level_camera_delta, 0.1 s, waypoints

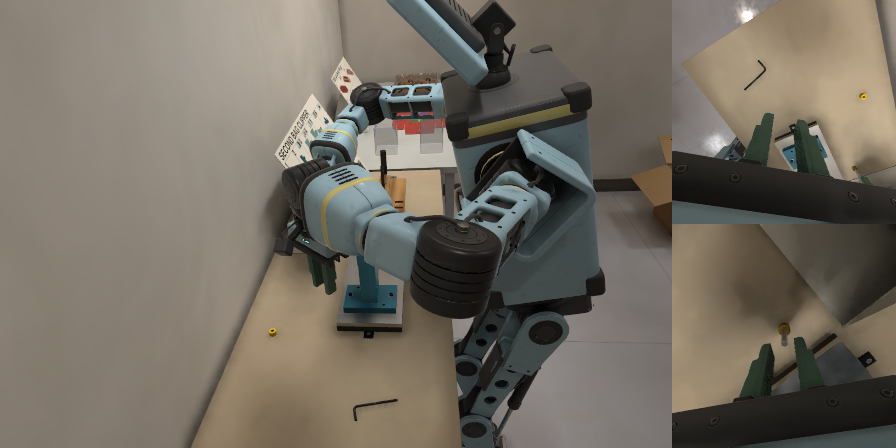R -109 774 1172, 0 100 0, 62 0 78, 24. L -83 560 721, 0 100 0, -66 0 75, 25. Base. Camera 851, -6 52 86, 99 11 0

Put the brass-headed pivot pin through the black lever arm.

R500532500500501500500 L500500501 B500500500
